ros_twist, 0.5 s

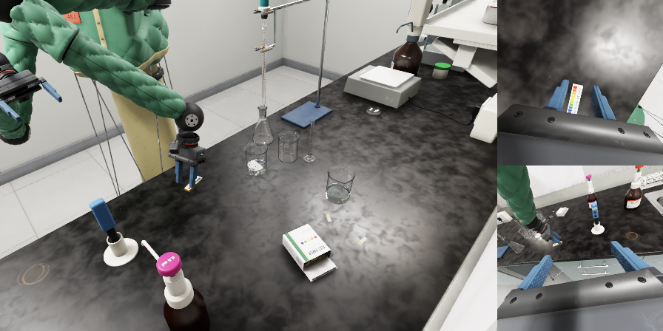R 575 -3 1143, 49 75 -44, 82 -57 -7, 110. L 618 390 887, 31 -16 -94, -46 -89 0, 43. Camera 1360 644 1530, -78 -5 -62, -3 100 -5

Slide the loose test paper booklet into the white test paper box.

right_twist: {linear: {x: 0.000, y: 0.000, z: 0.000}, angular: {x: 0.00, y: 0.00, z: 0.00}}
right_gripper: {position: 0.110}
left_twist: {linear: {x: 0.006, y: 0.002, z: -0.036}, angular: {x: 0.00, y: 0.01, z: 0.00}}
left_gripper: {position: 0.037}
